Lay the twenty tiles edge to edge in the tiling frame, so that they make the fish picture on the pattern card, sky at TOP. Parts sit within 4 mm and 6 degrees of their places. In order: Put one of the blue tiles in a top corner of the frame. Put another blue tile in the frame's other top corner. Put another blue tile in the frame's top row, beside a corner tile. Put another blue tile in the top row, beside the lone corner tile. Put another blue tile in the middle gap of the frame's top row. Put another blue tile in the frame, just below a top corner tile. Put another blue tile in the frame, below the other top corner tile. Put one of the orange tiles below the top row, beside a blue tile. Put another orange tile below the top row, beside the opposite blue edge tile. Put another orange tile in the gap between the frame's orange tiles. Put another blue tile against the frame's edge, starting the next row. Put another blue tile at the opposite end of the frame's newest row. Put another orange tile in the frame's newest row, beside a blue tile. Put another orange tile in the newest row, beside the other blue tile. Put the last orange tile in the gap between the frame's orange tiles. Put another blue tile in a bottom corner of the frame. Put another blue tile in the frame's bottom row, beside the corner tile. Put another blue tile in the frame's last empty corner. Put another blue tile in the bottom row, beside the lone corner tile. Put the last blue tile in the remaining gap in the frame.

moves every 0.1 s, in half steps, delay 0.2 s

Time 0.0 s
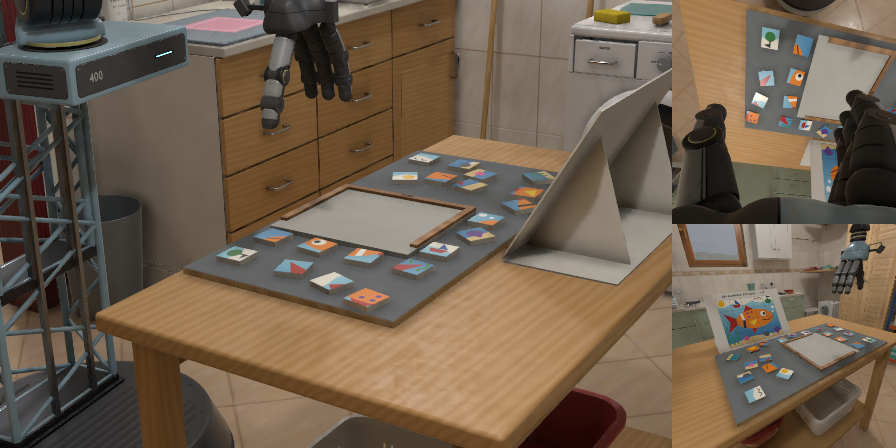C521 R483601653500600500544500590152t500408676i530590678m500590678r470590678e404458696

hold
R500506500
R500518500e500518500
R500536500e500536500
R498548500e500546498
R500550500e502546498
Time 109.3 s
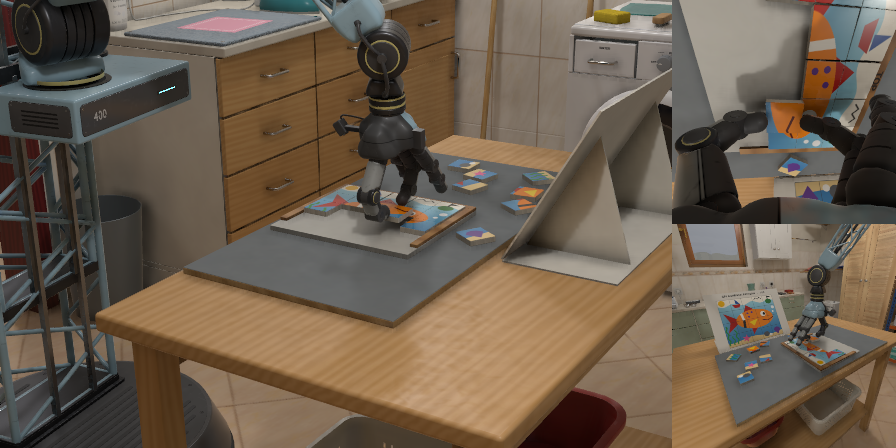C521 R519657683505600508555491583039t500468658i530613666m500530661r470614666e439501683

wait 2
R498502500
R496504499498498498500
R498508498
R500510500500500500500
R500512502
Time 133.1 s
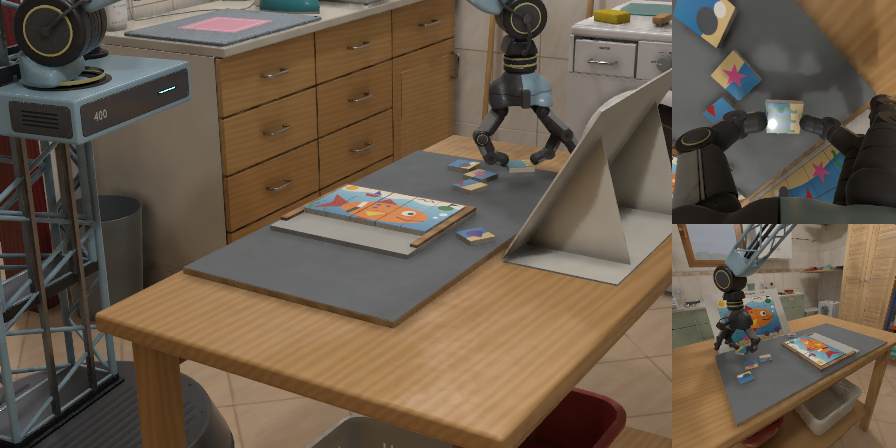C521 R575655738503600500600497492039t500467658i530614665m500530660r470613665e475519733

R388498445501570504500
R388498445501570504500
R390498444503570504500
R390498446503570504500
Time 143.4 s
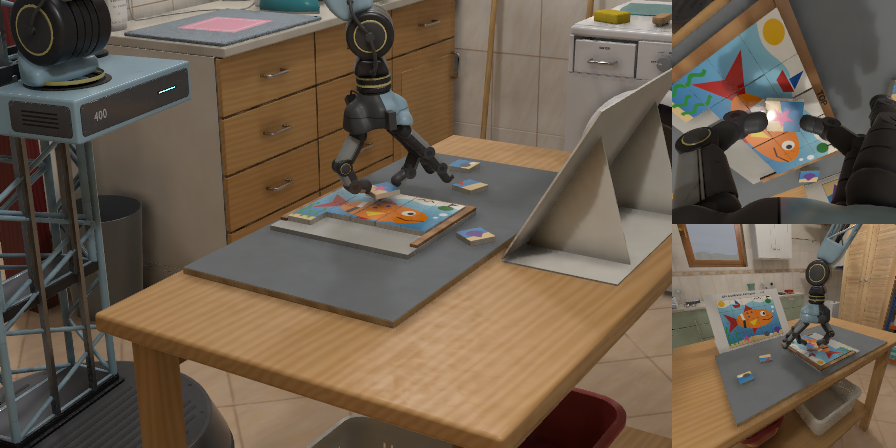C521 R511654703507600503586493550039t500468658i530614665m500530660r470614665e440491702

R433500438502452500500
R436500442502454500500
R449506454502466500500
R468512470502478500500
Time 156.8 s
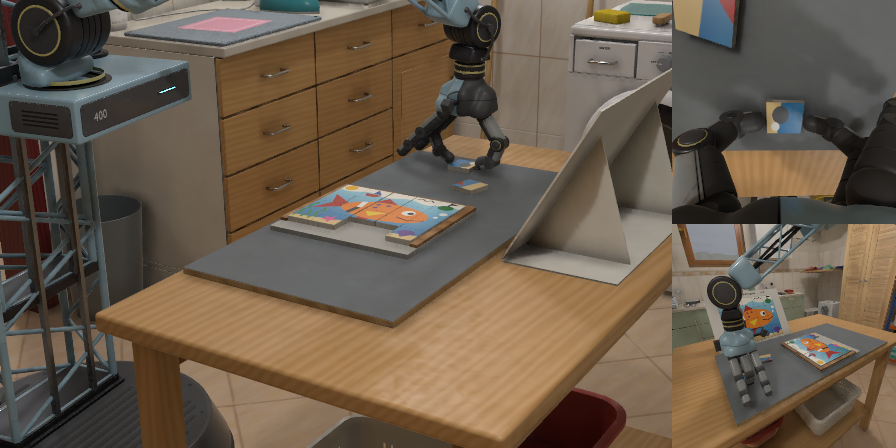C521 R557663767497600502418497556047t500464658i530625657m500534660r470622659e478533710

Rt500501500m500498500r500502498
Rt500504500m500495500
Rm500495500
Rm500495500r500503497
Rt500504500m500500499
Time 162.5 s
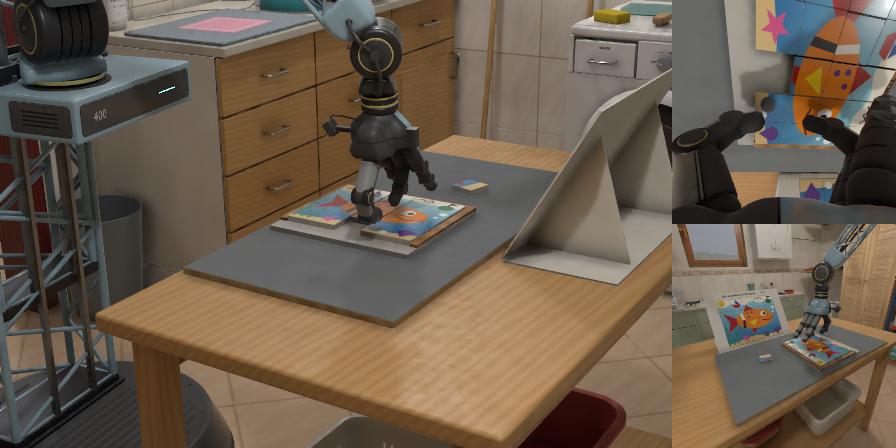C521 R518654680504600508542491591047t500464658i530619662m500534661r470618663e435504676

R568500596498444498500i500504496r500505496
R567500594498444498500i500503497
R568500596498444498500i500501499
R568500596498444498500
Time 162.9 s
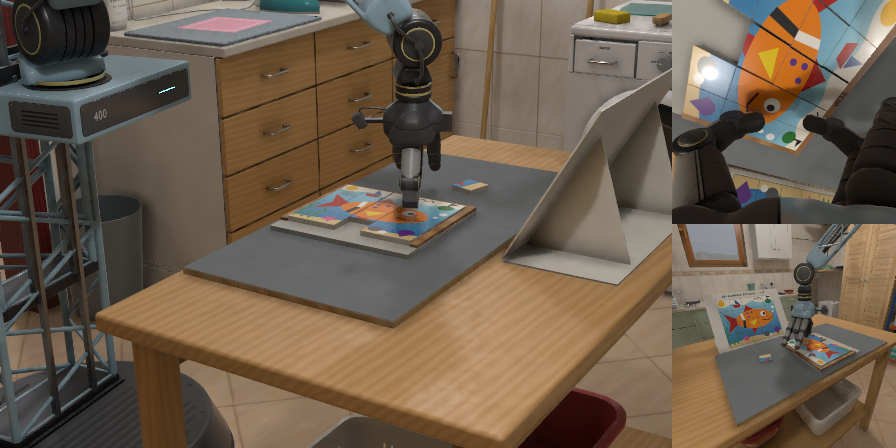C521 R532654699500600507502493600047t500464658i530624658m500534661r470623658e447511681

R567500594498444498500
R567502594498444498500r500502498
R560510585498450498500e555548531
R550520574498456498500
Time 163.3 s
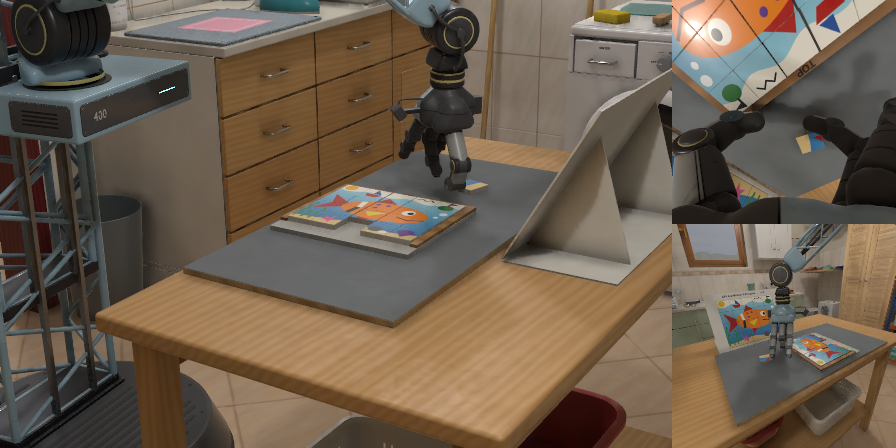C521 R548654722498600504456495590047t500464658i530625657m500534661r470623658e460519688

R535526552500470498500
R520524532500482498500
R510518513500492498500
R503510504
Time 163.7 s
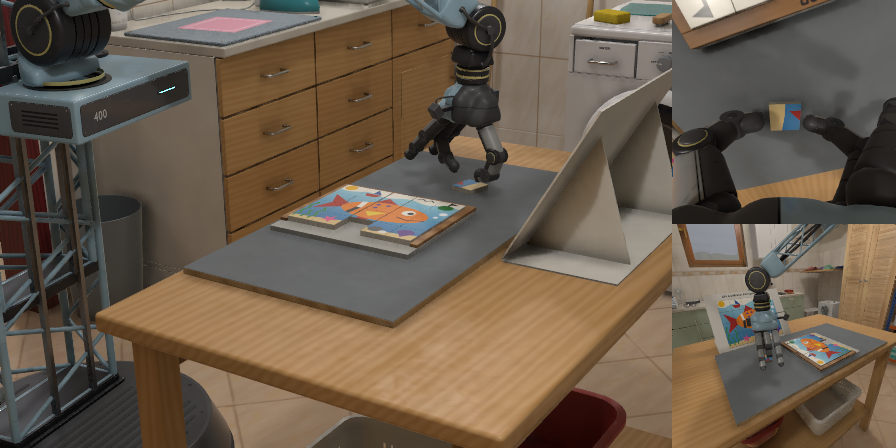C521 R556658734497600503436496577047t500464658i530625657m500534661r470623659e469528693

hold
hold
hold
R500500500
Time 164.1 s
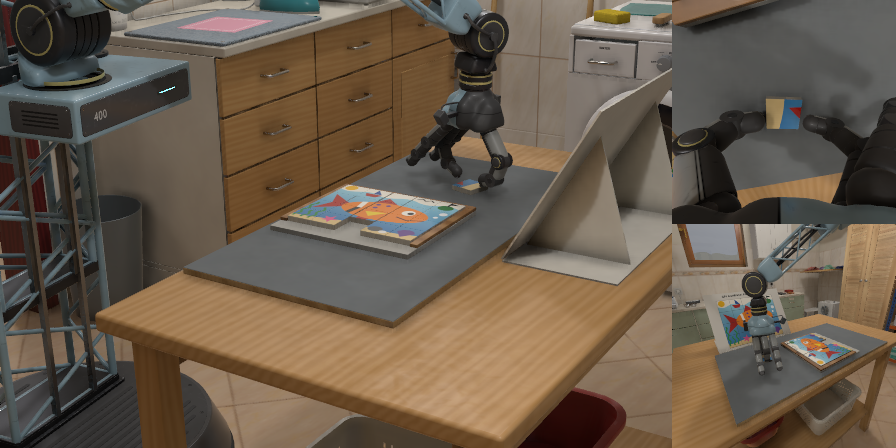C521 R557660735498600503435496576047t500464658i530625657m500534661r470623659e469529693

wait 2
R500510500
R500518500
R500514500
hold
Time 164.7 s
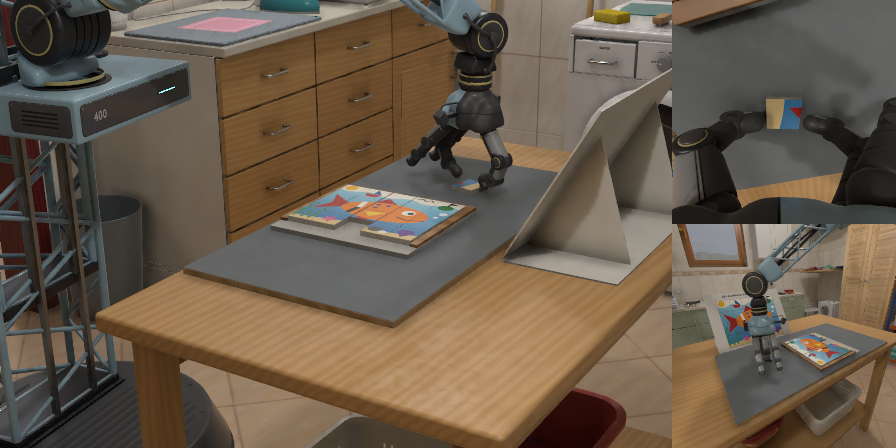C521 R557662735497600503435496576047t500464658i530625657m500534661r470623659e470530693

hold
R500500500
Rm500499500r500502498
Rt500504500m500496500
hold
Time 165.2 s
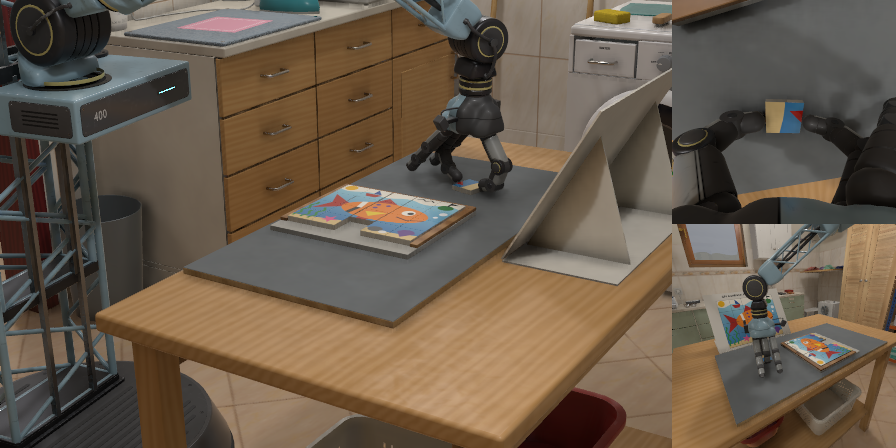C521 R557663735498600503435496576047t500464658i530625657m500534661r470622659e470530693

Rm500495500
Rt500504500m500496500
Rt500502499i500499501m500498499r500502498
Ri500496504r500500499
R500496500i500494505r500499501
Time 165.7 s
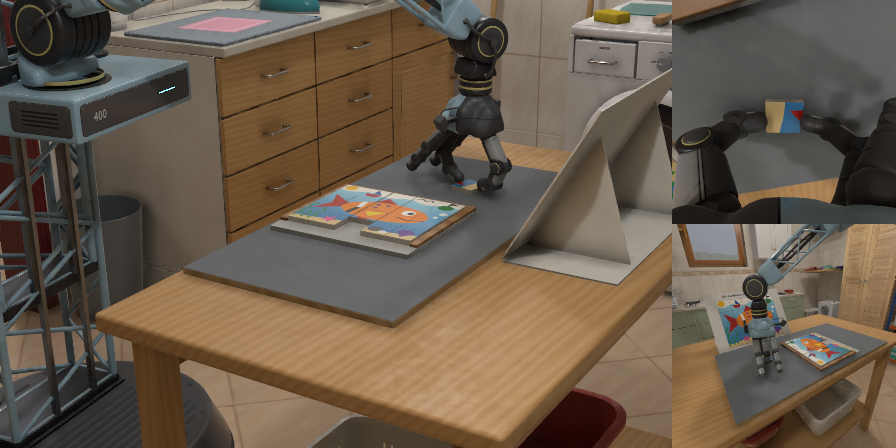C521 R557663735498600503435496576039t500467658i530625657m500530661r470622660e470530693

R500488500m500498499r500499501
R500478500m500497499
R498472498i500496503r500499500
R491466491500506500500i500495503
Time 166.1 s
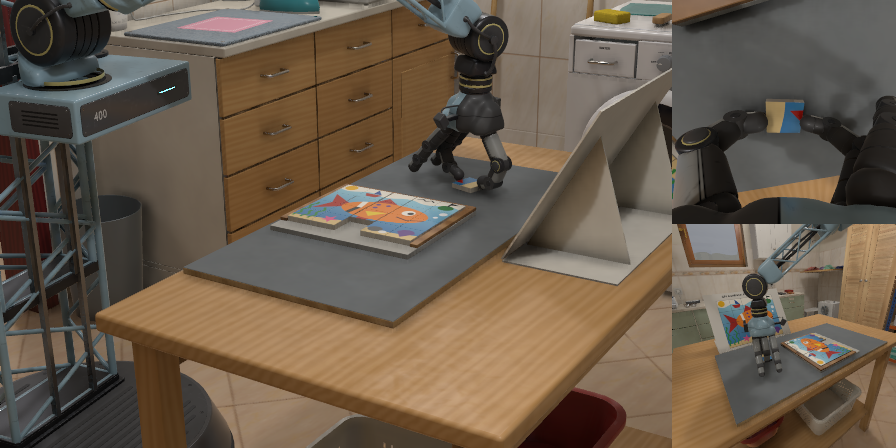C521 R557660735498600503435496576039t500468658i530618662m500530660r470619662e469529693

R481466480500514500500
R460478461500526500500t500502500i500498502r500496503
R444492441502538502500
R428498427502548502500
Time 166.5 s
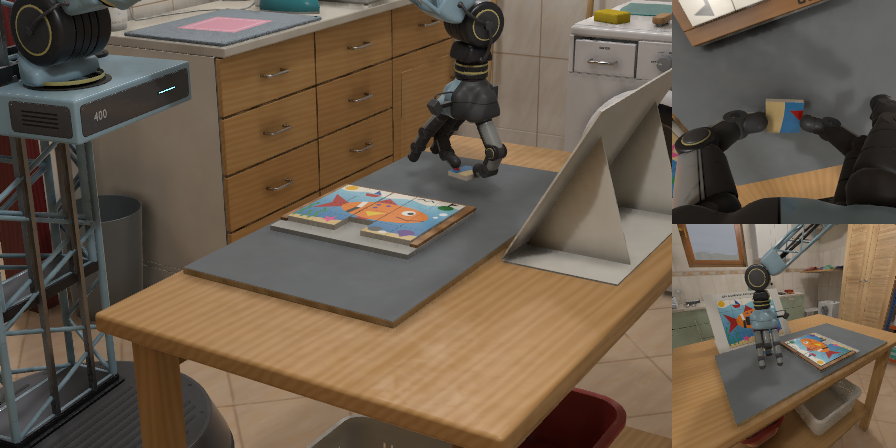C521 R552654730498600503443497582039t500467658i530614665m500530660r470617663e464522692

R420498418502554502500e436454460
R416498417502556502500t500502499i500501499
R415500413504556501500
R416498415504556501500
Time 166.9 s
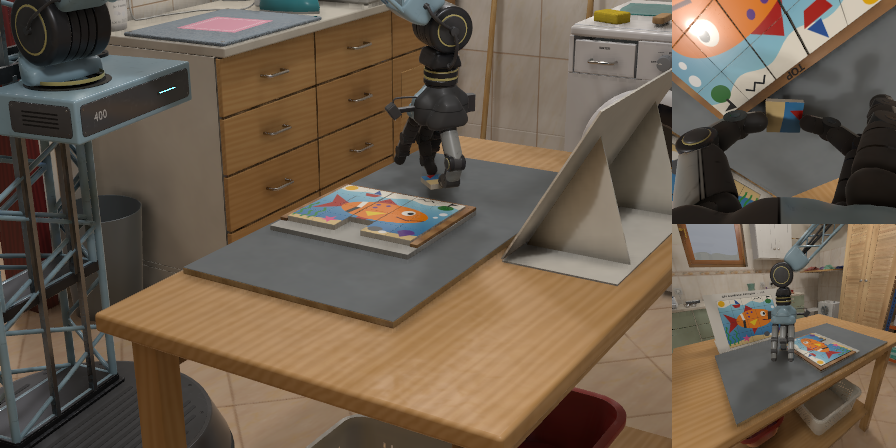C521 R536654714499600505479495598039t500468658i530614666m500530660r470614666e451512685

R414498415502556502500i500499500
R414500415502558502500
R418500418502556502500
R425498425502550500500
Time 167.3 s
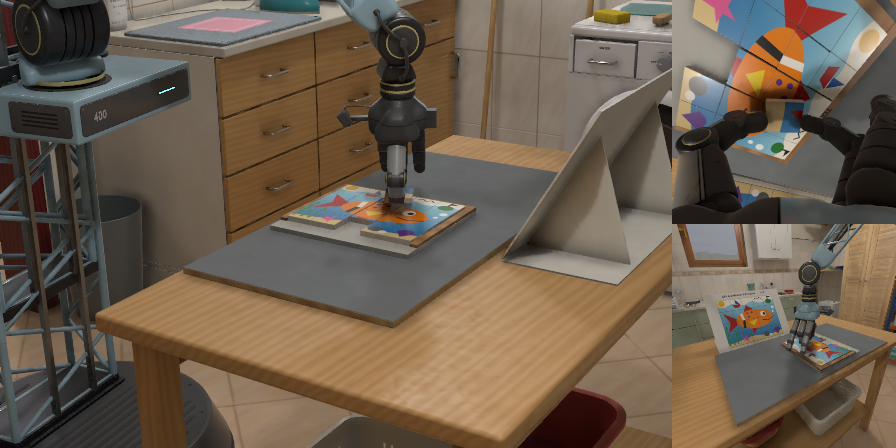C521 R515654693503600507527492596039t500468658i530614665m500530660r470614666e437502680

R435500434502542500500
R453506454500530502500
R474512471500518502500
R488512489
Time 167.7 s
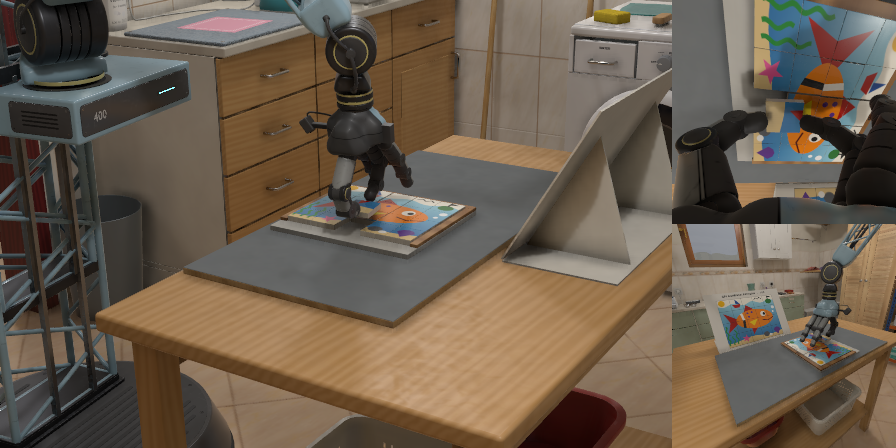C521 R504655681505600508551491585039t500468658i530614665m500530660r470614666e427497678

R495508497500502500500
hold
hold
hold
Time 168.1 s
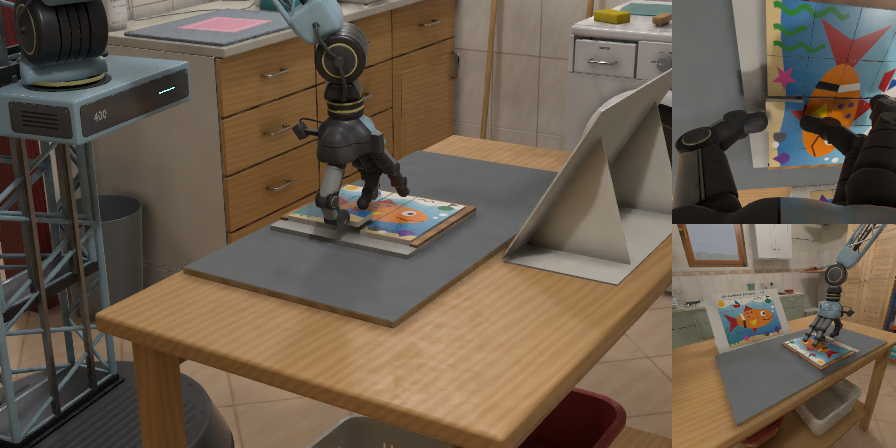C521 R502657680505600508554491583039t500468658i530614665m500530660r470614666e427497677

hold
hold
R500508500498500500500
R500514498498500498500
R500516500
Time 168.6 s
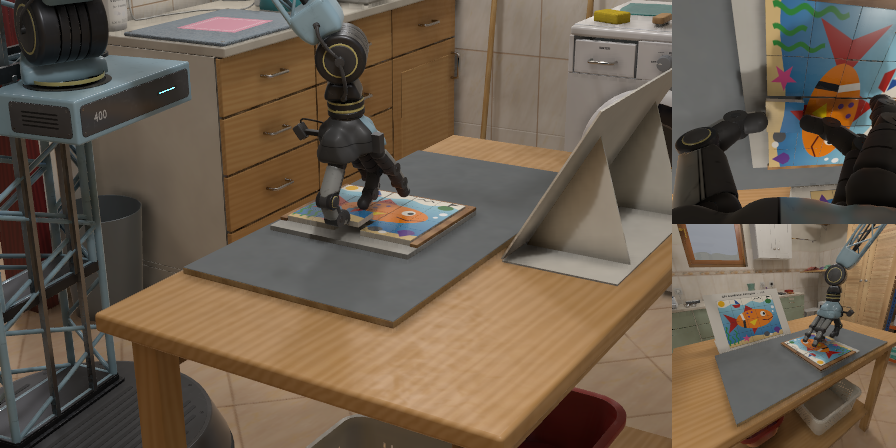C521 R502658680505600507554491584039t500468658i530614665m500530660r470614666e428498678

R498510500
R500506502
R503504504
hold
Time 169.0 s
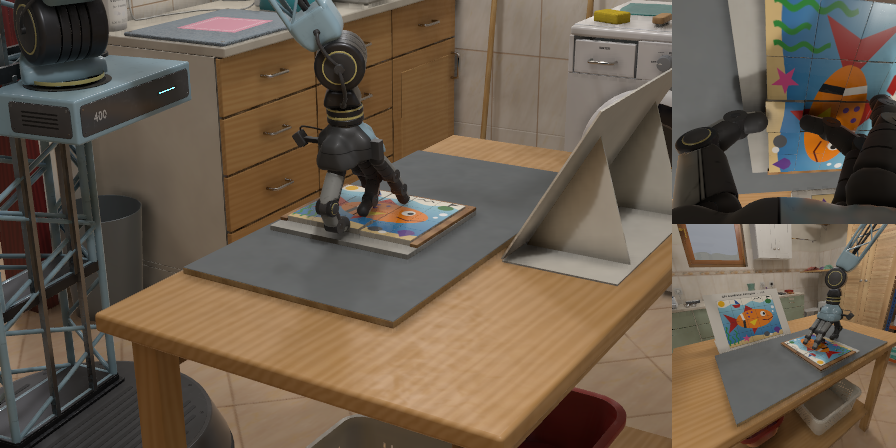C521 R502660680506600507554491584039t500468658i530614665m500530660r470614666e429499677

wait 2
Rt500501499m500499499
R502496500t500501500m500500501
R502494500t500499500m500501500
R500490500
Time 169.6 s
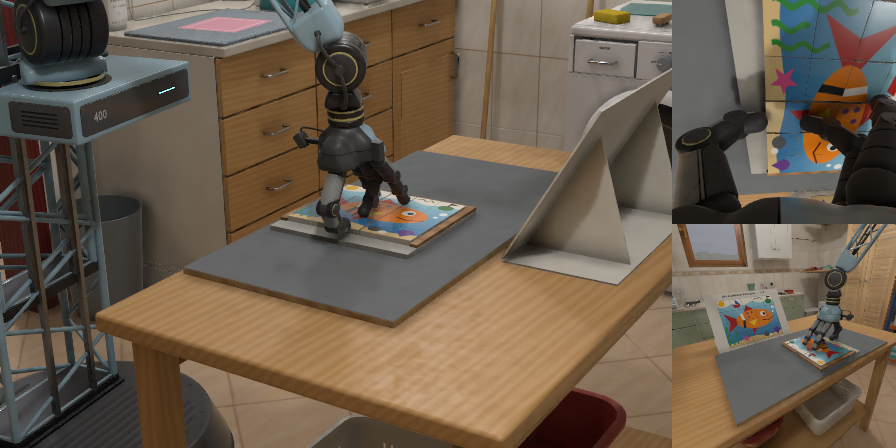C521 R502660680506600507554491584039t500467658i530614665m500530660r470614666e429499677

R500482502t500498500m500502500
R500472500t500497500i500503498m500503500r500503498
R503456492t500497500i500507495m500503500r500507495
R506440483498500502500i500508494r500508494
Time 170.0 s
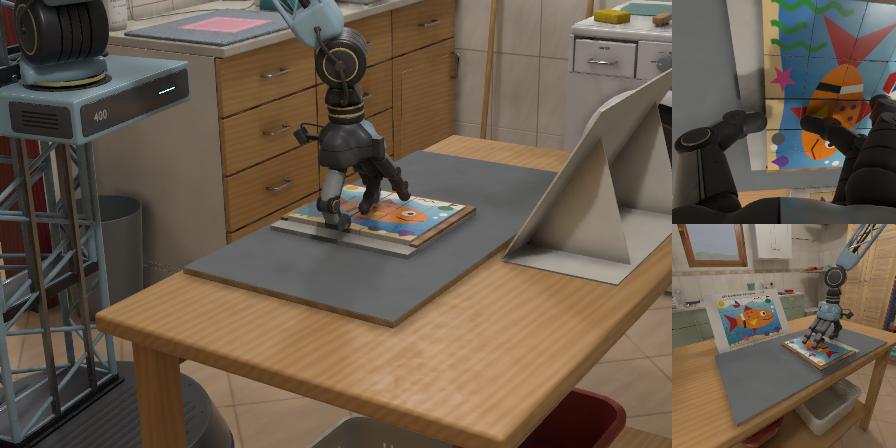C521 R503656680506600507554491584043t500466658i530614665m500532661r470614665e427497679

R514424470i500507494r500507494
R522418457498500502500i500505496
R528418442497500505500
R531422433497500505500r500504496
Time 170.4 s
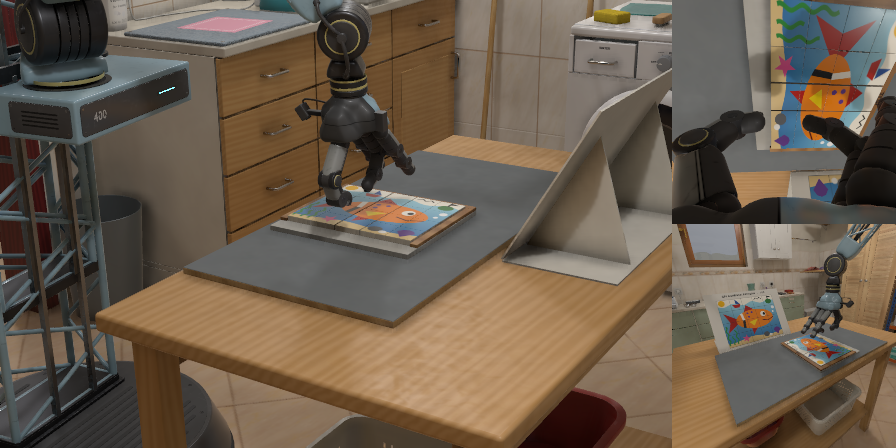C521 R505641674505600505554493584046t500464658i530623658m500534661r470622660e420491681

R535428433497500505500
R533434433495500505500
R530446437
R525456448496500503500
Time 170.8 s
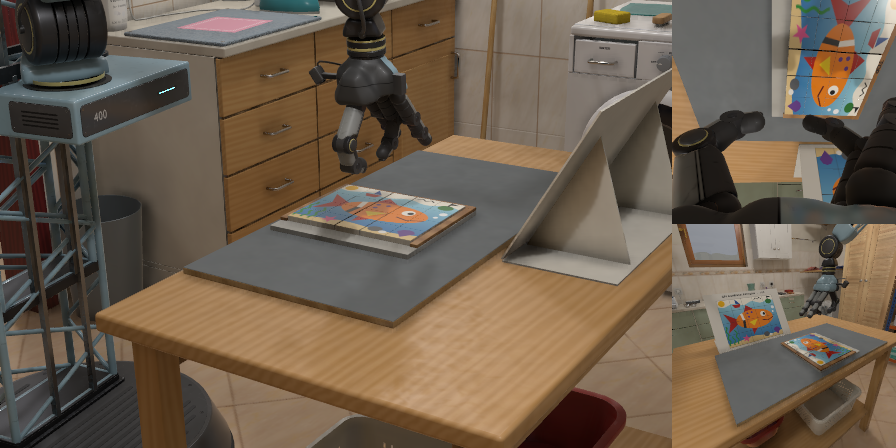C521 R512625660502600502554497584047t500464658i530624657m500534661r470621660e418490681

R517470461r500505496
R513482476
R507494489498500500500r500503497
hold
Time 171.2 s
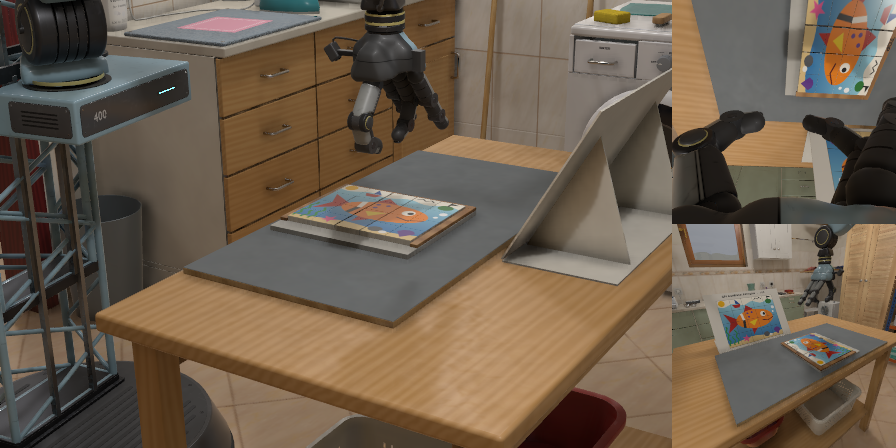C521 R516618652501600501554499584047t500464658i530624657m500534661r470623658e419492679

hold
hold
hold
hold
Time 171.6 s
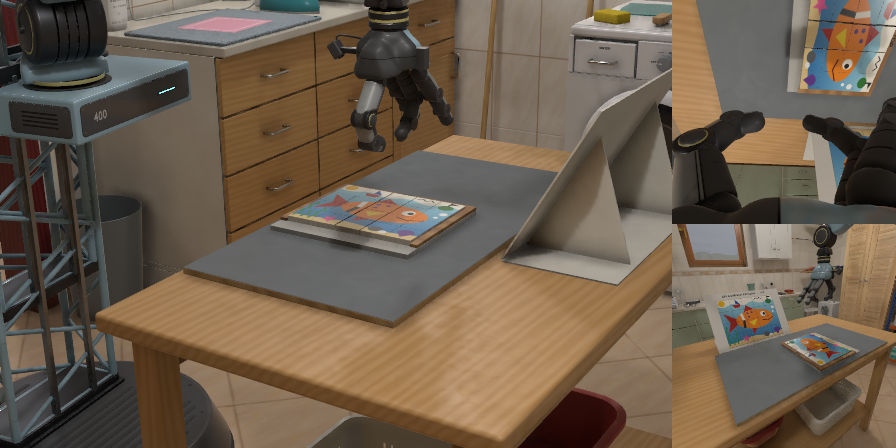C521 R516618651500600500554500584047t500464658i530624657m500534661r470625657e420492679

hold
hold
hold
hold
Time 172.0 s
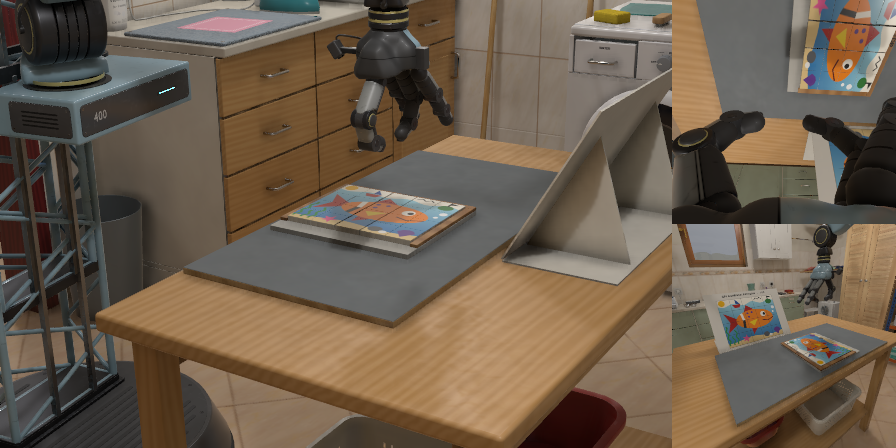C521 R516618651500600500554500584047t500464658i530624657m500534661r470625656e420492679

hold
hold
hold
hold
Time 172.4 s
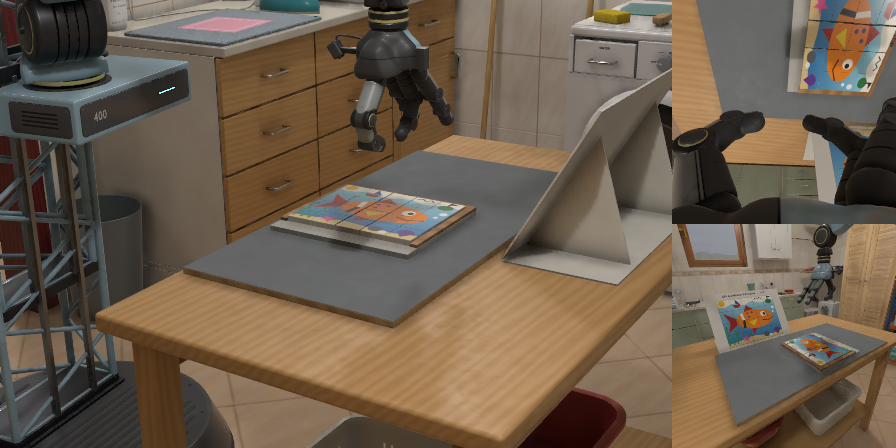C521 R516618651500600500554500584047t500464658i530624657m500534661r470625656e420492679

done
